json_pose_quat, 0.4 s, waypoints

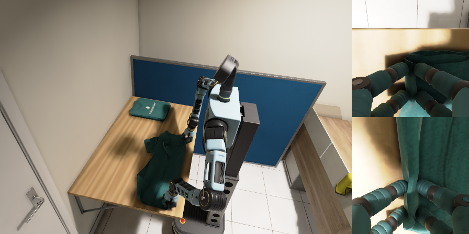R 226 -271 19, 16 0 -99, 99 0 16, 7, tips 18 -9 132, 19 13 131, -19 13 131, -19 -11 131. L 252 303 19, 15 0 -99, 99 0 15, 5, tips 18 11 131, 19 -10 131, -19 -9 131, -19 13 131. Base. Camera 179 992 1259, 9 -78 -62, -98 -18 8
{"right": {"position": [0.226, -0.271, 0.019], "rotation": [0.057, 0.705, 0.705, 0.055], "gripper": 0.007, "thumb": [0.018, -0.009, 0.132], "index": [0.019, 0.013, 0.131], "middle": [-0.019, 0.013, 0.131], "ring": [-0.019, -0.011, 0.131]}, "left": {"position": [0.252, 0.303, 0.019], "rotation": [0.054, 0.707, 0.703, 0.055], "gripper": 0.005, "thumb": [0.018, 0.011, 0.131], "index": [0.019, -0.010, 0.131], "middle": [-0.019, -0.009, 0.131], "ring": [-0.019, 0.013, 0.131]}, "base": [0.000, 0.000, 0.000]}

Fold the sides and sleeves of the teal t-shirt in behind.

{"right": {"position": [0.232, -0.271, 0.019], "rotation": [0.067, 0.704, 0.704, 0.065], "gripper": 0.000, "thumb": [0.018, -0.001, 0.132], "index": [0.019, 0.005, 0.131], "middle": [-0.019, 0.004, 0.131], "ring": [-0.019, -0.002, 0.131]}, "left": {"position": [0.257, 0.303, 0.019], "rotation": [0.064, 0.706, 0.703, 0.065], "gripper": 0.000, "thumb": [0.018, 0.003, 0.131], "index": [0.019, -0.002, 0.132], "middle": [-0.019, -0.002, 0.131], "ring": [-0.019, 0.007, 0.131]}}
